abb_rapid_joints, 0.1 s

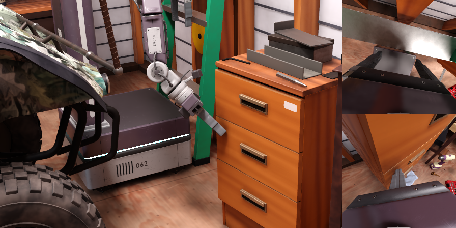R joints 106 121 42 -80 -42 -2, 110 -633 369, 54 -48 -69, -39 -87 30, 0. L joints -42 58 121 0 1 42, 281 -13 568, 0 0 -100, 0 -100 0, 110. Torso joints 491. Camera -623 -1991 1065, 36 85 -38, 91 -41 -6
T_ROB_R: MoveAbsJ [106.0,121.2,42.4,-80.4,-41.6,-2.0], vmax, fine, tool0;
T_ROB_R: g_MoveTo 0.0;
T_ROB_L: MoveAbsJ [-42.0,58.2,120.9,-0.2,0.9,42.3], vmax, fine, tool0;
T_ROB_L: g_MoveTo 110.0;
Set_torso [491.4];

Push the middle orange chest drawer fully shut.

T_ROB_R: MoveAbsJ [106.3,121.7,41.6,-81.9,-42.9,-1.2], vmax, fine, tool0;
T_ROB_L: MoveAbsJ [-42.0,58.3,120.9,0.0,0.8,41.9], vmax, fine, tool0;
